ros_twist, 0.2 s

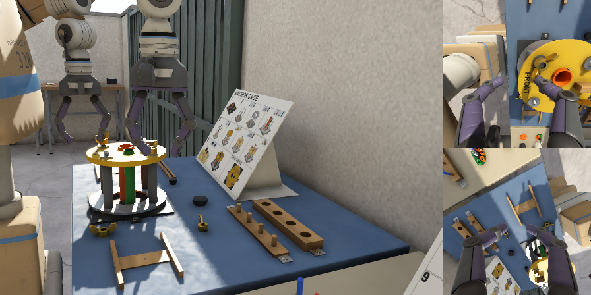R 307 -300 221, 0 1 -100, -87 50 0, 32, tips 0 -25 146, 0 24 147. L 204 30 177, 1 0 -100, 100 2 1, 52, tips 0 37 147, 0 -32 146. Base. Camera 163 -864 367, 40 88 -24, 91 -41 3

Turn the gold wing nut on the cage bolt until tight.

right_twist: {linear: {x: -0.002, y: 0.001, z: 0.001}, angular: {x: 0.00, y: 0.00, z: 0.00}}
right_gripper: {position: 0.032}
right_thumb: {thumb_x: 0.000, thumb_y: 0.000, thumb_z: 0.000}
right_index: {index_x: 0.000, index_y: 0.000, index_z: 0.000}
left_twist: {linear: {x: -0.046, y: 0.105, z: 0.000}, angular: {x: 0.00, y: 0.00, z: 0.00}}
left_gripper: {position: 0.048}
left_thumb: {thumb_x: 0.000, thumb_y: -0.007, thumb_z: -0.003}
left_index: {index_x: 0.000, index_y: 0.000, index_z: 0.000}
cmd_vel: {linear: {x: 0.000, y: 0.000}, angular: {z: 0.00}}
